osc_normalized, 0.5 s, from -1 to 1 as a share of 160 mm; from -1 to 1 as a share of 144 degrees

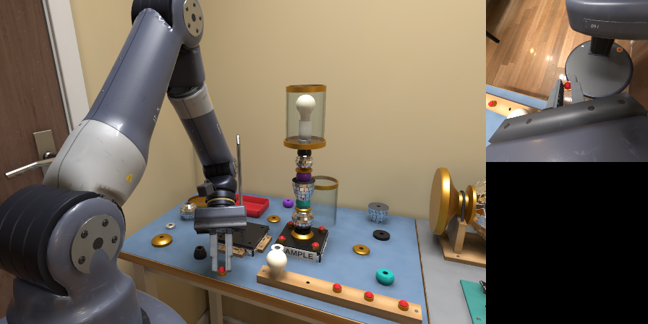R 319 -53 77, -61 -34 -71, -48 88 -1, 16. Base. Camera -122 -348 458, 84 45 -29, 46 -89 -4

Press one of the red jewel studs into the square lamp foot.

[0.660, 0.478, -0.002, 0.001, 0.000, 0.182, 1.00, 0.000, 0.000, 0.000]
